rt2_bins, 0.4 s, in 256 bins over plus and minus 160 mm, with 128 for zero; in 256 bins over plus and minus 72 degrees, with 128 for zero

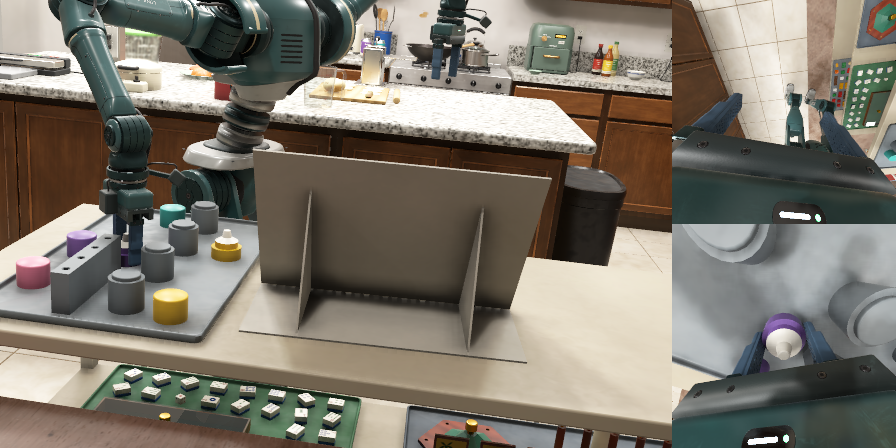R 152 -610 23, 0 0 -100, 90 -43 0, 54. L 372 282 310, 0 0 -100, 0 -100 0, 110. Base. Camera 1040 -1583 494, -43 85 -29, 88 47 8

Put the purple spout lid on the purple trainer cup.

0 128 128 138 128 128 128 155 128 128 128 128 128 128 0 128 128 128
